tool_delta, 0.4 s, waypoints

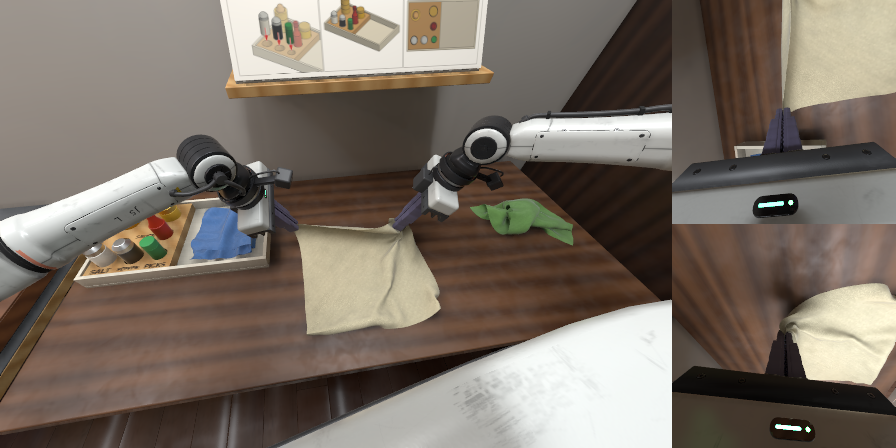R 154 442 390, -33 93 14, -21 8 -98, 2. L -104 429 374, 29 89 34, 14 32 -94, 2. Base. Head -19 49. Camera 1303, 0 75 66, 100 0 0

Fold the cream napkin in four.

R500481523505501502498 L488480535505498500498 B500500500 E501500
